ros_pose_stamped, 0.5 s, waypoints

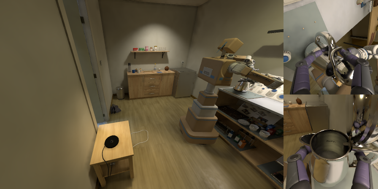R 431 -12 184, 12 90 -42, 99 -14 0, 108, tips 0 -61 147, 0 63 147. L 507 -11 236, -13 -60 -79, -16 -77 62, 48, tips 0 32 146, 0 -32 147. Base. Camera -973 -1319 615, -2 90 -44, 100 3 0
right_pose: {position: {x: 0.4309, y: -0.0121, z: 0.1842}, orientation: {x: -0.635, y: -0.554, z: -0.405, w: 0.353}}
right_gripper: {position: 0.1076}
right_thumb: {thumb_x: 0.0000, thumb_y: -0.0610, thumb_z: 0.1470}
right_index: {index_x: 0.0000, index_y: 0.0632, index_z: 0.1475}
left_pose: {position: {x: 0.5066, y: -0.0111, z: 0.2360}, orientation: {x: 0.940, y: -0.099, z: -0.034, w: 0.324}}
left_gripper: {position: 0.0476}
left_thumb: {thumb_x: 0.0000, thumb_y: 0.0324, thumb_z: 0.1461}
left_index: {index_x: 0.0000, index_y: -0.0318, index_z: 0.1468}
base: {forward: 0.0000, left: 0.0000, turn_left: 0.000}

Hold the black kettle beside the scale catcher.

right_pose: {position: {x: 0.4309, y: -0.0123, z: 0.1856}, orientation: {x: -0.635, y: -0.556, z: -0.406, w: 0.351}}
right_gripper: {position: 0.0929}
right_thumb: {thumb_x: 0.0000, thumb_y: -0.0271, thumb_z: 0.1469}
right_index: {index_x: 0.0000, index_y: 0.0164, index_z: 0.1485}
left_pose: {position: {x: 0.5205, y: 0.0095, z: 0.2566}, orientation: {x: 0.942, y: -0.099, z: -0.032, w: 0.319}}
left_thumb: {thumb_x: 0.0000, thumb_y: 0.0321, thumb_z: 0.1461}
left_index: {index_x: 0.0000, index_y: -0.0317, index_z: 0.1469}
